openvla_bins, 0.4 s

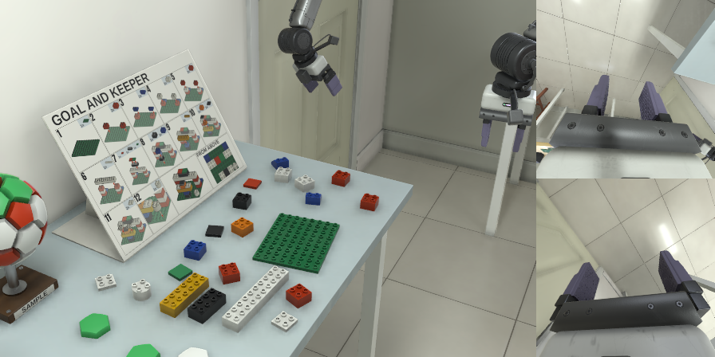R 162 -267 1891, 51 66 55, 59 20 -78, 94. L 461 -76 1282, 1 87 50, -92 -19 35, 48. Base. Camera 1492, -1 -87 -50

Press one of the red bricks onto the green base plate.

128 128 128 128 128 128 255 128 128 128 128 128 128 132 153 128 107
